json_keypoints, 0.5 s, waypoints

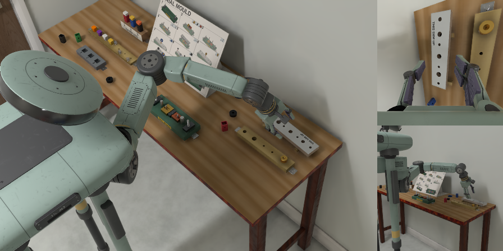R 789 -183 90, 43 -15 -89, -90 4 -44, 67. Base. Camera -108 -880 1437, 37 53 -76, 75 -66 -9
{"arm": {"points": [737.3, -165.4, 196.4, 828.3, -184.5, 108.9, 750.2, -181.2, 70.3]}, "base": [0.0, 0.0, 0.000]}

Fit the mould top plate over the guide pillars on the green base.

{"arm": {"points": [814.0, -191.1, 177.3, 862.8, -195.6, 59.4, 775.8, -189.4, 55.5]}}
